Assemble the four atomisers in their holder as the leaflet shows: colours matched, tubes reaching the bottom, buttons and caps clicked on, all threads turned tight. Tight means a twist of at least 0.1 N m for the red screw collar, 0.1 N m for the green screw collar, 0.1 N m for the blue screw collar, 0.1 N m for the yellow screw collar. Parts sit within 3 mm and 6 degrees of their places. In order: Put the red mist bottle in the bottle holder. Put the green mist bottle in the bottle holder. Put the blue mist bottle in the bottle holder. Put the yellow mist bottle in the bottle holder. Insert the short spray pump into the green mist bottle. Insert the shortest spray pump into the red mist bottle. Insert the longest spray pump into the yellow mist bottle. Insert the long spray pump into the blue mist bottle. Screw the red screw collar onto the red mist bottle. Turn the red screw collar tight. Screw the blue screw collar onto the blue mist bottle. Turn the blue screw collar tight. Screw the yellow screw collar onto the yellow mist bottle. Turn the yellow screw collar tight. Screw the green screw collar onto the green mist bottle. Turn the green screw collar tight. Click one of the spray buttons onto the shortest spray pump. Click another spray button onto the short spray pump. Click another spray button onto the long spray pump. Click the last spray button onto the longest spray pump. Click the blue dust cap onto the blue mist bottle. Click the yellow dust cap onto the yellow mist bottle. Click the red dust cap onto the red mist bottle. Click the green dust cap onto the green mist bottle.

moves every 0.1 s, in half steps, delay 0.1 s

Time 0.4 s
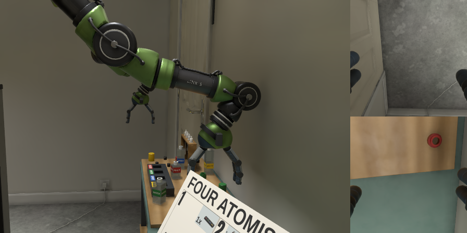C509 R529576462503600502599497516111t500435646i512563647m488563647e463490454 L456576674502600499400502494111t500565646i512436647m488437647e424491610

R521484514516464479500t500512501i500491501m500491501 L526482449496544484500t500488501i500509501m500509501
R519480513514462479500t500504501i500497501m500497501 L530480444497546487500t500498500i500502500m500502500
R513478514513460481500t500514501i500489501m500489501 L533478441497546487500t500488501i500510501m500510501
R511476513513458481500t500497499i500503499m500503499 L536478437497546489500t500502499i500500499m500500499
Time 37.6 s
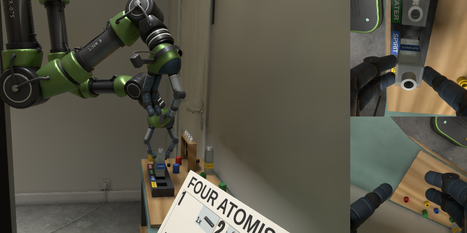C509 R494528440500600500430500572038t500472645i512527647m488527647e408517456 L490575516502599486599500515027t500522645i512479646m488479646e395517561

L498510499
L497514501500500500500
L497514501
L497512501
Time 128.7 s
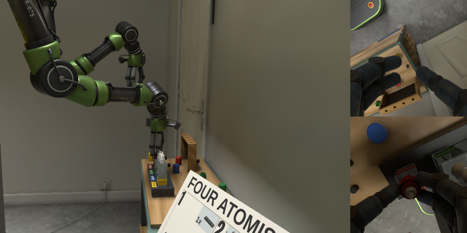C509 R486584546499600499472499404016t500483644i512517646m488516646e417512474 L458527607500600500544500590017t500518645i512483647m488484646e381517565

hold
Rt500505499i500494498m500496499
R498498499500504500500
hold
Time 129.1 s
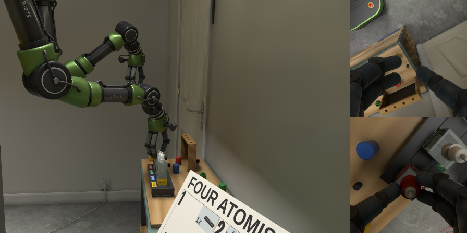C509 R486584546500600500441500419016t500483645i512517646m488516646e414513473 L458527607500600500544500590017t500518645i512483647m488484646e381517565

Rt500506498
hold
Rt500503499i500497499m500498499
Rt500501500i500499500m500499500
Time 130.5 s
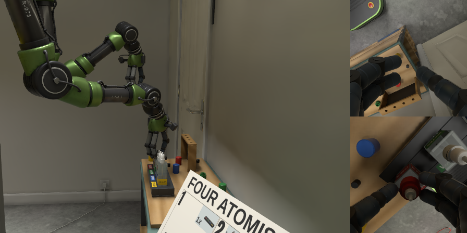C509 R486584546500600500450500414024t500478645i512520646m488520646e415513473 L458527607500600500544500590017t500518645i512483647m488484646e381517565

R498498499502372501500t500499500i500501500m500501500
R499496502502364501500
R499496502502362501500m500501500
R498496499502362501500m500501500
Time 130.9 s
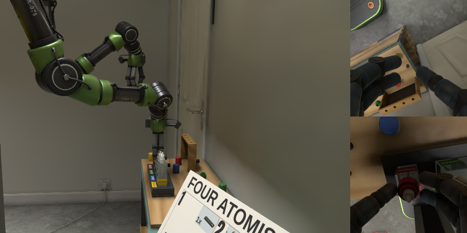C509 R486584546500600499519499402026t500478645i512521646m488520646e422510476 L458527607500600500544500590017t500518645i512483647m488484646e381517565

R496496499501362503500
R497496497499362502500i500501500
R497496497499362502500
R495496496497362501500
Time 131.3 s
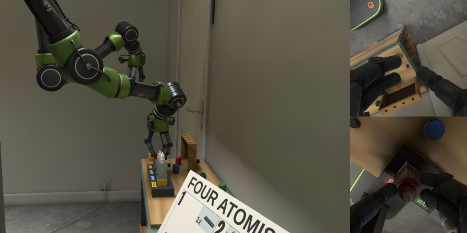C509 R486584546501600501585499447026t500477645i512521646m488521646e435503485 L458527607500600500544500590017t500518645i512483647m488484646e381517565

R496496494497362501500
R497496495497360501500
R497496495498360499500
R497496495496360499500
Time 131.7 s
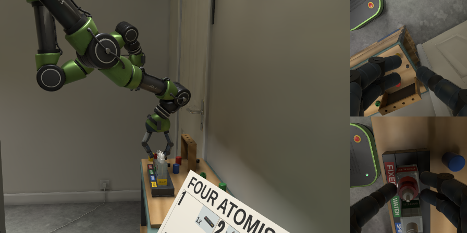C509 R486584546501600501599499516027t500477645i512522647m488521646e444491497 L458527607500600500544500590017t500518645i512483647m488484646e381517565

R497496495496362499500
R499496496496362499500
R497496495499362497500
R497498495499362497500
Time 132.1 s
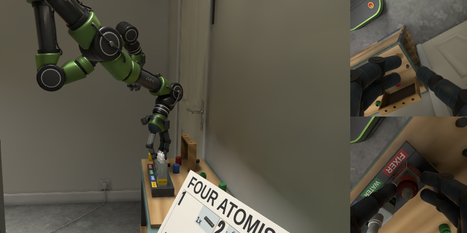C509 R486584546499600501546499589027t500477645i512522647m488521646e442488504 L458527607500600500544500590017t500518645i512483647m488484646e381517565

R500498494499362497500
R501498496497360495500m500501500
R501498496499360496500
R501498498499360496500
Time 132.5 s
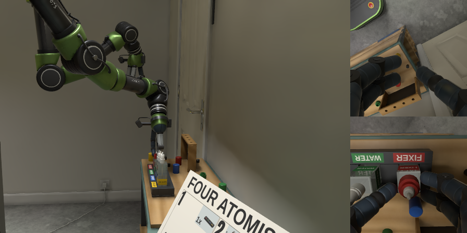C509 R486584546498600501467498594027t500477645i512522647m488521646e430499498 L458527607500600500544500590017t500518645i512483647m488484646e381517565

R501498498499362496500
R499498497501362496500
R499498497501362496500
R500498500503364497500
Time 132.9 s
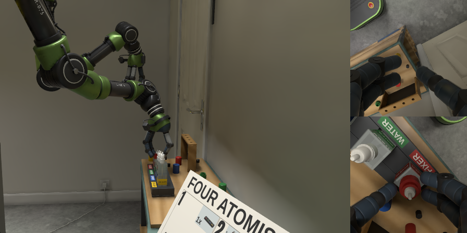C509 R486584546498600500408499539027t500477645i512522647m488522646e419508486 L458527607500600500544500590017t500518645i512483647m488484646e381517565

R500496500503370497500
R502496501504406495500
hold
R502498501
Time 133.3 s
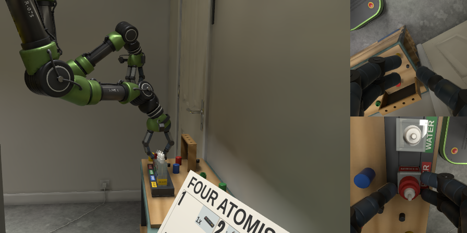C509 R486584546499600499406499466027t500477645i512522647m488522646e414513476 L458527607500600500544500590017t500518645i512483647m488484646e381517565

hold
hold
hold
Rt500505500i500495500m500496500
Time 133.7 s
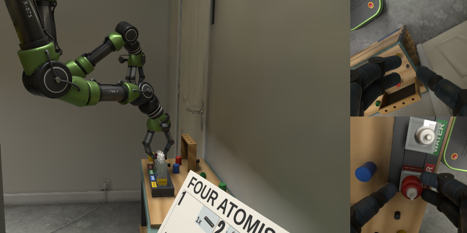C509 R486584546500600500409501459027t500477645i512522647m488522646e413513475 L458527607500600500544500590017t500518645i512483647m488484646e381517565

hold
Rt500505500i500495500m500496500
Rt500505500i500495500m500496500
Rt500501500i500499500m500501500
Rt500509496i500493497m500494498
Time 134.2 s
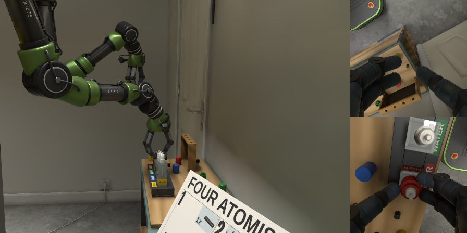C509 R486584546501600500409501460019t500482646i512518647m488519647e413513475 L458527607500600500544500590017t500518645i512483647m488484646e381517565

Rt500517492i500486494m500487495
Rt500522489i500482492m500482493
R499498497500506500500t500522489i500482492m500481492
R499498497500522500500i500481492m500480492
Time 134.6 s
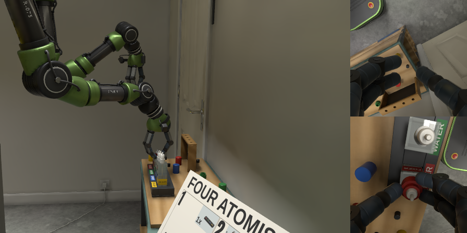C509 R486584546500600500409501460015t500485644i512516646m488518646e413513475 L458527607500600500544500590017t500518645i512483647m488484646e381517565

R499498497500536500500
R499498497500542500500
R499498497500542500500
R499498497500540500500
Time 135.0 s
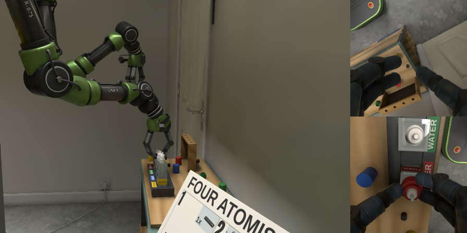C509 R486584546500600500403500475014t500485644i512516646m488518646e414513476 L458527607500600500544500590017t500518645i512483647m488484646e381517565

R498498499500540500500
R498498499500540500500
R499498497500540500500
R499498497500540500500
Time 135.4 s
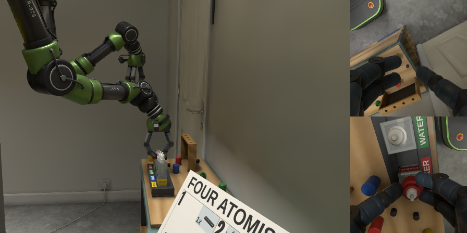C509 R486584546500600500400500499014t500485644i512516646m488518646e415511479 L458527607500600500544500590017t500518645i512483647m488484646e381517565

R497498497500540500500
R499498497500542500500
R498498499500542500500
R498498499500540500500
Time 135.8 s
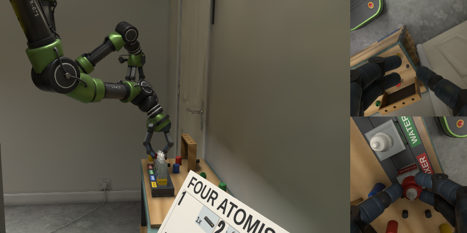C509 R486584545500600501403500523014t500486644i512515646m488518646e417510482 L458527607500600500544500590017t500518645i512483647m488484646e381517565

R498498499500540500500
R498498499500540500500
R498498499500538500500t500520491i500484493m500479491
R500498500500528500500
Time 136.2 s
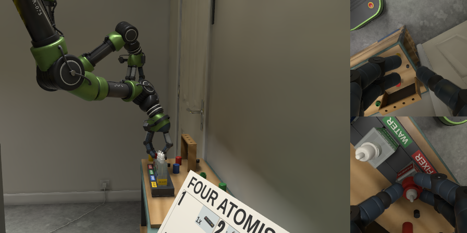C509 R486584545500600501411500546013t500486644i512514646m488518646e419508486 L458527607500600500544500590017t500518645i512483647m488484646e381517565

R500498500500520500500
R498498499500494500500
hold
hold
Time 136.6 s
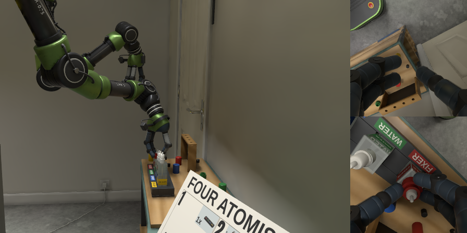C509 R486584545500600500418500557013t500486644i512514645m488518646e421507488 L458527607500600500544500590017t500518645i512483647m488484646e381517565

hold
hold
R499500497500514500500
R499500497500528500500
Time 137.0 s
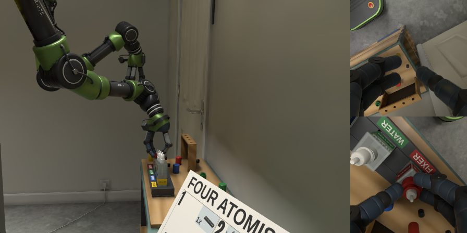C509 R486584545500600500415500552013t500486644i512514646m488518646e420508487 L458527607500600500544500590017t500518645i512483647m488484646e381517565

R499498497500538500500
R498498499501540498500
R500498500501530498500
R500498500
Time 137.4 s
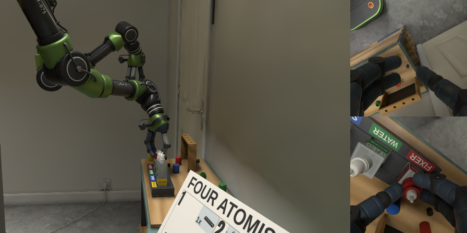C509 R486584545501600500427500568013t500485644i512513645m488518646e422506490 L458527607500600500544500590017t500518645i512483647m488484646e381517565

hold
Rt500520491i500486494m500477490
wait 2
Rt500510496i500493497m500488496
Rt500501500i500500501m500499500
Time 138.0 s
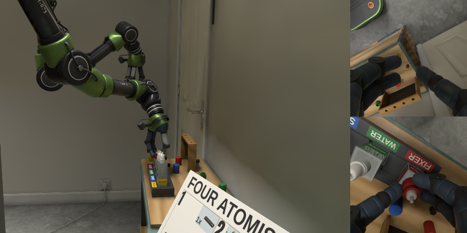C509 R486584545501600500429500571013t500485644i512513645m488519646e423505491 L458527607500600500544500590017t500518645i512483647m488484646e381517565

Rt500499500i500502500m500501500
Rt500498500i500503500m500502500
Rt500497500i500504500m500502500
Rt500493500i500509500m500505499
